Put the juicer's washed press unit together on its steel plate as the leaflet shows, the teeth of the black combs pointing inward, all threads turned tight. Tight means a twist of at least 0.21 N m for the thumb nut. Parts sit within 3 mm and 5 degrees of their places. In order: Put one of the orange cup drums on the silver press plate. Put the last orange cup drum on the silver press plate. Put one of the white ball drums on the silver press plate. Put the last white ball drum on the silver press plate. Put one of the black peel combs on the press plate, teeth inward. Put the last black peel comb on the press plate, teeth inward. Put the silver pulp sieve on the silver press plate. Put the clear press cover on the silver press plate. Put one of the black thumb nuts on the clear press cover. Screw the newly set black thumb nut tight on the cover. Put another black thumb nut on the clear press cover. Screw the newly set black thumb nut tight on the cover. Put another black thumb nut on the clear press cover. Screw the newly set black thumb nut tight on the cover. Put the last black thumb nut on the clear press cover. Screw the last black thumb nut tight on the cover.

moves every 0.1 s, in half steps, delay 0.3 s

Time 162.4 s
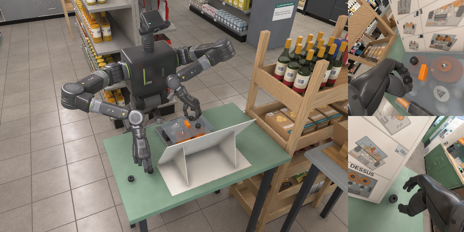C538 R467729452500600500522500402044t515517624i524577625m506577625r490540566l479539559e386663495 L522722527500600500412500548020t519470623i524435625m505435625r490460563l479460556e567642568

L500498503499614502500t493483495i499509498m500509497l500500498
L500498503499602502500t491485496i499508498m501507498r500499497l500499498
L499498504500594500500t489488496i499507498m501505498l500499498
L499498504500586500500t487491496i499506498m501504498r500499498e522506551
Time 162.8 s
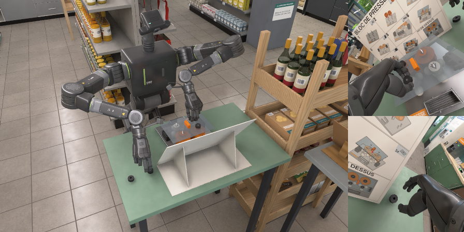C538 R467729452500600500522500402044t515517624i524577625m506577625r490540566l479539559e386663495 L522722527500600501465499594019t521470624i524435625m505436625r490460560l479460554e580645582

L498500503500578500500t487493498i500505499m501503499l500499499
L498498503499572502500i500508498r499499499
L496498502499570502500t489489496i499510497m501504498e515540506
L495498504499572502500t492488496m501503499r499499499e518562496
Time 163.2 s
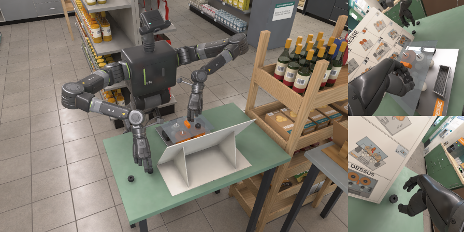C538 R467729452500600500522500402044t515517624i524577625m506577625r490540566l479539559e386663495 L522722527501600501535499594019t525469623i524432626m505437625r490459557l478459551e589648598

L491498506502574501500t497489497i498511498r500499499e519582484
L491496508502580501500t501492498i499512497e508588469
L490498510504596501500t502494499i499509498m501497501e496584448
L491498513504612501500t503499500i499508498m501495502e479556427
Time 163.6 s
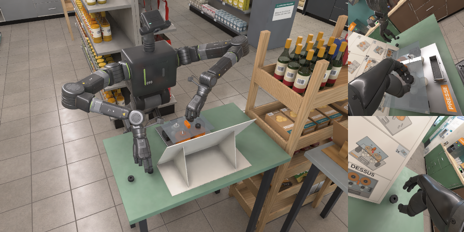C538 R468729452500600500522500402044t515517624i524577625m506577625r490540566l479539559e386663495 L524722526501600499574500567016t511467623i524432625m505441624r490458556l478458551e592659598

L491498516503620500500t503501501i500507499m501495502e466534415
L494500515503622500500t502501500r500500501e454524407
L497500515506620499500t501500500i500507499r500500502l501501501e445518405
L498500516506616499500i499506499m501494502r500501503l501501502e441504412
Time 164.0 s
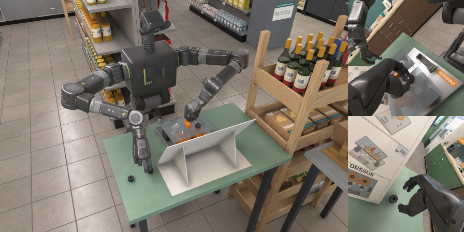C538 R467729452500600500521500402044t515517624i524577625m506577625r490540566l479539559e386663495 L523722525501600499600500507017t512467623i523431626m506440625r490457556l478458551e589671586

L501498518504598498500t502501501m501494502r500501503l501501503e446492431
L506498512501572498500i500504499m500499500r500501503l500501503e458492449
L507498510504538498500t501499500i500502499r500501503l500501503e476496472
hold
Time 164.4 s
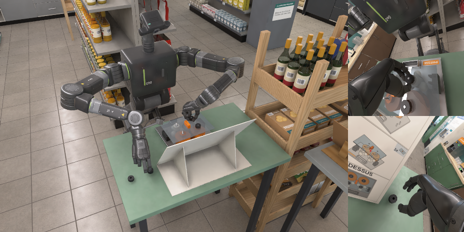C538 R467729452500600500521500402044t515517624i524577625m506577625r490540566l479539559e386663495 L521722525499600498575500434020t513470624i524432626m506439625r490458558l479459552e579672570

Lt501498499i500501500r500500502l500500502
Lt501496499m500503499
Lt501494499m500505498r499500500l501500500
Lt501498500i500501500m500502499r500500499l500500499
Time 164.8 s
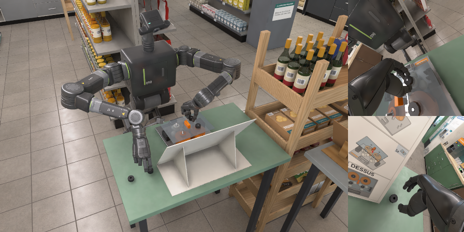C538 R467729452500600500522500402044t515517624i524577625m506577625r490540566l479539559e386663495 L522722526499600499558500419022t514472624i524433626m506437626r490459562l478460556e577671567

Lt500501500i500499500m500499500
Lt500502500m500498500
Lt500502500i500498500m500498500
Lt500503500i500497500m500498500
Lt500504500i500496500m500496500
Lt501504500m501494500r500500502l500500502
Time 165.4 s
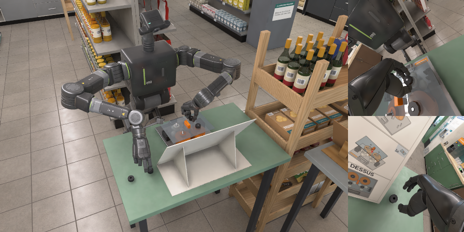C538 R467729452500600500522500402044t515517624i524577625m506577625r490540566l479539559e386663495 L522722526499600500558500419025t513473624i524431626m505434626r490459562l478460556e577671567

Li500500499m501494500l501501502
Lm501498500r500500502l501501503
Lt501500500r500500502l501500502
L500498503500488500500
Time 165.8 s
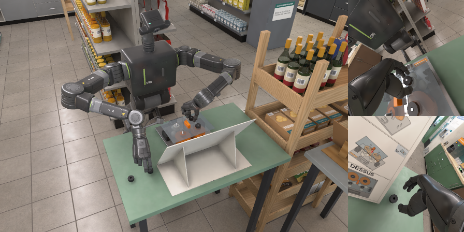C538 R467729452500600500522500402044t515517624i524577625m506577625r490540566l479539559e386663495 L522722526500600500558500419034t514477624i524428626m506429626r490459563l478461557e576671566

L500498503500468500500r500500502l500500501
L502498504500444500500r500501501
L502498504500424500500t500499500m500502500e541496552
L502498504500424500500t500495500i500505500m500506500
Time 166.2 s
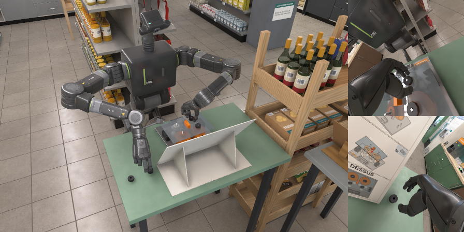C538 R467729452500600500522500402044t515517624i524577625m506577625r490540566l479539559e386663495 L522722526500600500566500425034t515478624i524429625m506429626r490459565l479461559e578671568

L500498503499438502500i500509501
L500498503499462502500t500495500i500504500m500506500
Lt500496500i500502500m500500499
L500498500500502500500t501498499i499503499m500503498
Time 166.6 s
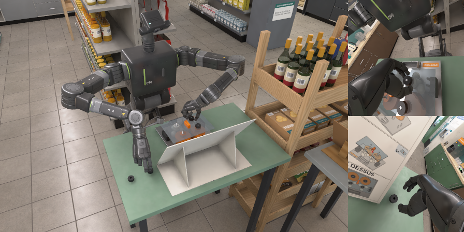C538 R467729452500600500522500402044t515517624i524577625m506577625r490540566l479539559e386663495 L522722527500600500593500464026t515474624i524433625m507432626r490460566l479461559e585671578

L500500500500512500500t502488497i499509498m499508497r500500498l500500499
L499498502500528500500t503478493i498514496m499514495r500500497l501500497
L502498501498546499500t503473490i497516495m499515494e478500466
L502498501498560499500t502474490r500500497l501499497
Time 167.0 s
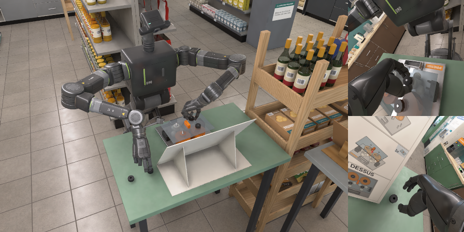C538 R467729452500600500522500402044t515517624i524577625m506577625r490540566l479539559e386663495 L522722526500600500595500469024t515473624i524435626m507433625r490460566l479461559e586671580

L502498501500568500500t500474490m500513495r500500497l501499497e462496450
L500498503500562500500t497475490i498517494
L500498503500550500500t494475491r500500497l500500498
L502498504500532500500t491476491m500509496l500500498
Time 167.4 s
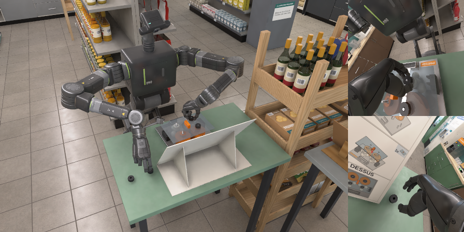C538 R467729452500600500522500402044t515517624i524577625m506577625r490540566l479539559e386663495 L522722526500600500576500435019t521470624i523435626m505437625r490460561l479460555e580672571

Lt488477492i499516495m500507497r500499497l500500498
Lt485479492l500499498
Lt484480492i499515495m501506497
Lt484480493m501505498r499499499
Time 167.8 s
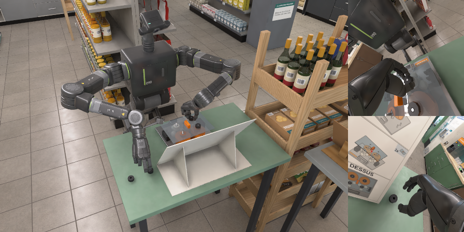C538 R467729452500600500522500402044t515517624i524577625m506577625r490540566l479539559e386663495 L522722526499600500558501419018t525470624i523435626m505439624r491460558l479460553e576672566

R504502505t500503500i500497500m500497500 Lt493487496i500510497m501504498
R515512511t500506499i499498500m500498500r500500499 Lt498497500i500502500m500501500r500500501
R523528517t500501500i500500501m500500501r499500500 Lt500501500i500499500m499500500r501501501
R518544513t500502500i499500500m500499500 Lt500501500i499498500m500499500
R508552509t500509499i500495500m500495499r500501498l500500499 L503498502t499502500i500498500m500498500
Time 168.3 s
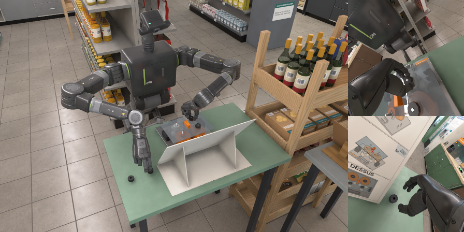C538 R467729452500600500522500402043t515518624i524576625m506576625r490540566l479539559e386663495 L522722526499600500558501419018t524470624i523435626m505438624r490459557l479459552e576672566

R500544503t500502500i500496500m500496500r501500500l500500501 Lt499503500i500498500m500498500
R500528503t500503500i500495500m500496500l500500501 Lt497507500i500494500m500493500r500500502l500501502
R500512503t500501501i500495500m500496501r500500501l500500501 Lt494508500i500493499m501489499r500501503
Ri500495500m500495500 Lt493506500i500495499m502491500r499499504l500501505
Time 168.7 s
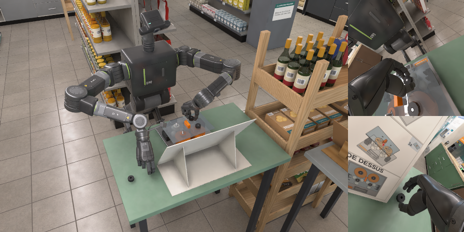C538 R470738454500600500521500402036t515522624i523574625m506574625r490540566l479539559e390667493 L522722526499600500558501418022t525471624i523432626m504436625r491460558l479459552e576672566

Rt500503500i500496500m500495500 Lt494503500m502496500r499500504l500501503
Rt500508498i500496499m500496498r500500499l500500499 Lt496501500m501500501
Rt501517495i499492498m500493497r500500497l501500497 Lr500500502l500500502
Rt502521493i499490497m500491496 Lr500500502
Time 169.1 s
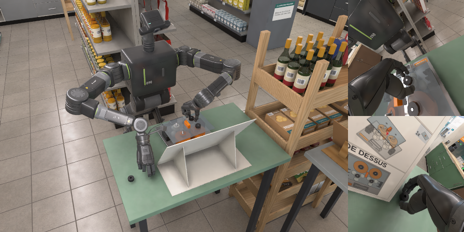C538 R470742454500600500522500402026t515526625i524567625m506567625r490540566l479539560e390669493 L522722526500600500558500418039t519479624i523426625m506425625r490460561l479461555e576672566

Rt501518494m500491497r500500497 Lt499502500i501499500m500499500r500500502
R500480503t501517495r500500497l501500497e502488501 L504484505497498500500t499503500i501498500m500497500r500500502l501500502
R502456504t501516495e498478503 L510462507494492501500
R504424508500490500500t501515496i498492498r500500497e487464511 L537448514480470503500e547474562
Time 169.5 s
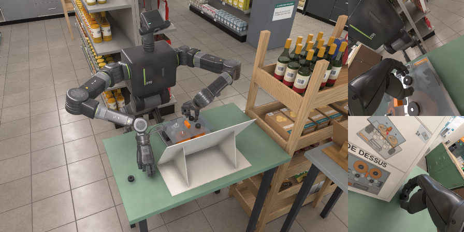C538 R470742454500600500522500402021t516529624i524565625m506566625r490540563l479539557e390669493 L522722526500600500558500418040t516480624i523426625m506426625r490460564l478461558e576672566

R508404516500478500500t501514496m500492497r500500497l500500498e477462515 L567450527465446507500e580476621
R517396530500452500500t501513497i499493498m500493498l500500498e465462521 L593452536454424506500e594478673
R525412551500424500500t501512497i499494498r500501498l500500498e461474523 L600462539450416503500
R526434556500406500500m500494498l500501498 L603462536456412502500
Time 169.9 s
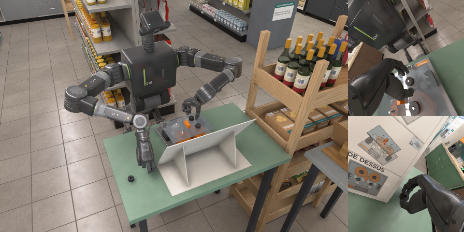C538 R470732455500600500526500403021t516529624i524565625m506566625r490540560l479539555e388662494 L527715527499600491568494427045t515483624i524424625m506423625r490460566l479461559e585667579

R527456557500398500500t501511497i499495499r499501499 L605458533465410507500
R529474556500398500500m500495498r499501499 L600460529475414511500
R530480557501396498500t500510497l500501499 L597462527478418513500
R532482558501396498500t500510498r500501499 L578480522485436511500
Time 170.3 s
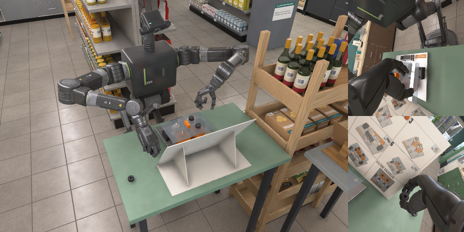C538 R475716464499600500571500430022t516528624i524565625m506566625r491541558l479540552e381659498 L547706534511592462596481482045t515483624i524424625m506423625r490460566l479461559e597668616

R532482561501392498500t500509498i499495499r500501499e541518478 L553502516490458507500
R532484561500390500500l500501500e557518473 L526516509495478504500
R532486561500392500500e571518471
R531490563503392500500i500496499m500496499r500501499e590516469 L500504500
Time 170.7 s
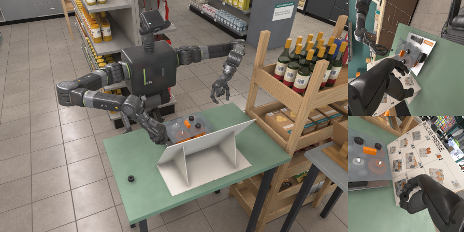C538 R481712476499600500600501494022t516528624i524565625m506566625r490542557l478541551e384663496 L566701538524588459593490534045t515483624i524424625m506423625r490460566l479461559e596672637

R532490561503392500500t500509498e602510473
R531492563500392500500t500508498e607506479
R531494563500392500500i499497499e614504487
R529494561500392500500t500507498m500496499e618502495
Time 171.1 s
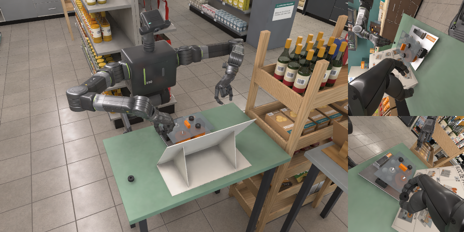C538 R488709488500600500577500564022t516528624i524565625m506566625r490543556l478542551e401666490 L568703539526588459591492540045t515483624i524424625m506423625r490460566l479461559e595672639

R529496561500392500500e619502503
R528498563500392500500e618500512
R529496561500394500500t501509498i499496499e618492522
R527498557500402500500t501510498i499495499m500495498e600478529
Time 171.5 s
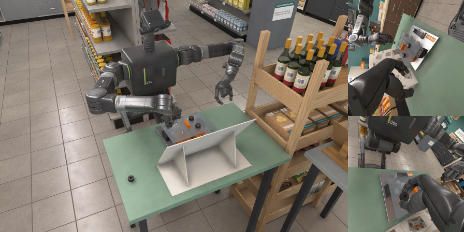C538 R494708499500600500521500598023t515528624i524565625m506566625r490543556l478542551e418666489 L568703539526588459591491540045t515483624i524424625m506423625r490460566l479461559e595672639

R523504549500416500500e582460533
R514516535500440500500e555470526
R504532518500466500500e532492514
R498538506t500509498
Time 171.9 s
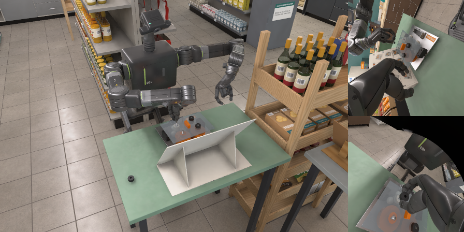C538 R501708513500600500443500582022t516528624i524565625m506566625r490543556l478542551e444662494 L568703539526588459591491540045t515483624i524424625m506423625r490460566l479461559e595672639

R497526500t500508498i500496499m500496499
R499512502t500507498
Rm500497499
Ri499497499
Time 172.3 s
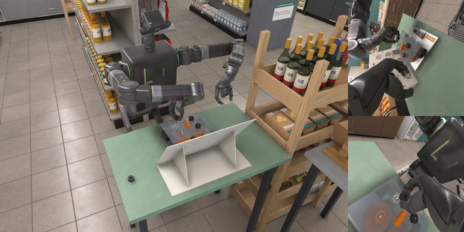C538 R502714516500600500426500568022t516528624i523565625m506566625r490543556l478542551e448663496 L568703539526588459591491540045t515483624i524424625m506423625r490460566l479461559e596672638

Rt500507499
Rm500496499
Rt500509498i499496499m500495498
hold
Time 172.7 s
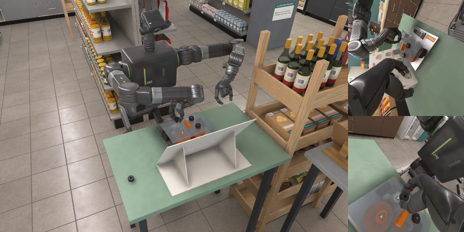C538 R503715516500600500427500568023t516528624i524565625m506566625r490543556l478542551e448663496 L568703539526588459591491540045t515483624i524424625m506423625r490460566l479461559e595672638

R496498499t500508498m500496499 L496498499
R494498498t500507498m500497499
Ri500497499
hold
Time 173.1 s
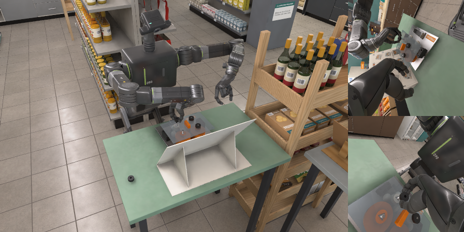C538 R503715516500600500427500568022t515528624i523565625m506566625r490543556l478542551e448663496 L568703539526588459591491540045t515483624i524424625m506423625r490460566l479461559e596672638

hold
R496506502t500509498i499496499m500495498
R494512501t500510498i499495499
R494516501t501511498i499494499m500494498
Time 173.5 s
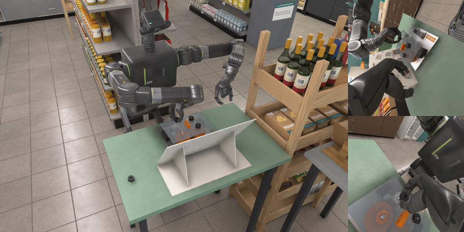C538 R502715516500600500427500568023t515528624i524565625m506566625r490543556l478542551e448663495 L568703539526588459591491540045t515483624i524424625m506423625r490460566l479461559e596672638

R496514499
R497516500t501510497
R497516500500504500500
R499512502500524500500
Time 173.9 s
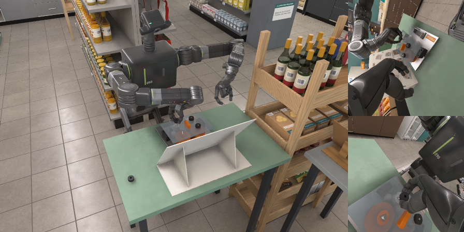C538 R502718516500600500427500568022t516528624i524565625m506566625r490543556l478542551e448665495 L568703539526588459591491540045t515483624i524424625m506423625r490460566l479461559e596672638

R497504500498550499500t500512497i499494498e471500489
R497498500498580499500t501514497i499493498m500493498
R496498499500600497500t501516496e422494478
R496498499501612498500i499493498m500492497 L496498499
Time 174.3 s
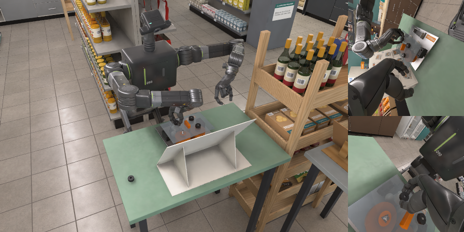C538 R502721516499600500435500576022t516528624i524565625m506566625r490543556l478542551e445666494 L568703539526588459591492540045t515483624i524424625m506423625r490460566l479461559e596672638

R497498500501616498500t502514496e400486484
R497498500500616500500t503513496
R497498500500614500500t503512497i498494498m499493498e401470499
R497498500500614497500t502511497
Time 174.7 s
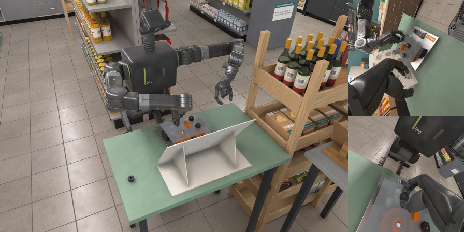C538 R502721516500600499488501599021t514529624i524565625m506566625r490543556l478542551e433666490 L568703539526588459591491540045t515483624i524424625m506423625r490460566l479461559e596672638

R496498499500612497500e424436519
R497498500500600497500t501512497i499493498
R497498500500584500500t501513496i499492498
R497498500500574500500m500492497e512382548
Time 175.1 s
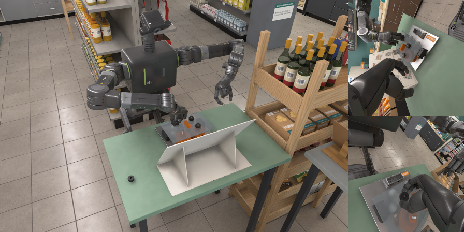C538 R502721516499600500570501571022t516529624i524565625m506566625r490543556l478542551e410657491 L568703539526588459591492540045t515483624i524424625m506423625r490460566l479461559e596672638

R498498499500564500500t504513496i499493498m499493497
R498498499499552502500t504512497m500493497
R497498500499542502500e549410561
R494498501500538500500t502514496m500493497e533448539
